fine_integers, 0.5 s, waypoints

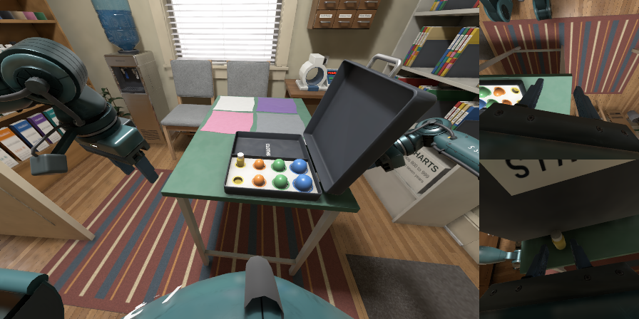R 537 -304 65, 1 77 -64, 100 -1 0, 42. L 344 252 168, 17 -4 -98, 26 97 1, 60. Base. Head 6 40. Camera 114 8 420, 76 7 -65, 10 -100 0
53734,-30386,6455,-17091,-16856,-8004,4231,34442,25178,16831,3924,29392,-221,5950,0,0,0,981,7014

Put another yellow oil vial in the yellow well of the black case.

53677,-27520,4094,-17037,-16801,-8062,4231,34444,25183,16858,3926,29392,-221,5950,11,-2,0,979,7024
